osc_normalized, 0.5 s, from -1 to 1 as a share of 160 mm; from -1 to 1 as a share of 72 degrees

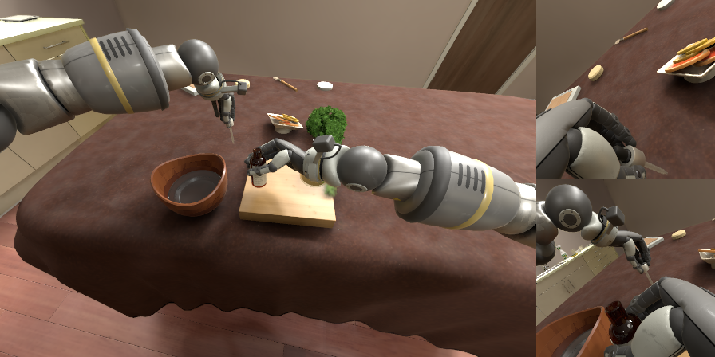R 575 63 105, -24 90 -37, 97 25 -1, 14, tips 13 20 105, 18 47 105, 4 47 106, -11 53 102, -24 51 92. L 774 154 80, 0 0 -100, -100 0 0, 18, tips 13 -22 104, 18 -53 105, 3 -53 106, -10 -47 102, -23 -49 92. Camera 286 6 385, 67 5 -74, 8 -100 0

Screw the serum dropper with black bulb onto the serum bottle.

[0.000, 0.000, 0.000, 0.000, 0.000, 0.000, 1.00, 0.000, 0.000, 0.000, 0.000, 0.000, 0.000, 0.000, 0.000, 0.000, 0.000, 0.000, 0.000, 0.000, 0.000, 0.000, 0.000, 0.000, 0.000, 0.000, 0.000, 0.000, 0.95, -0.002, 0.002, 0.003, -0.001, 0.009, 0.002, 0.000, 0.007, -0.002, 0.000, 0.000, 0.000, 0.000, 0.000, 0.000]
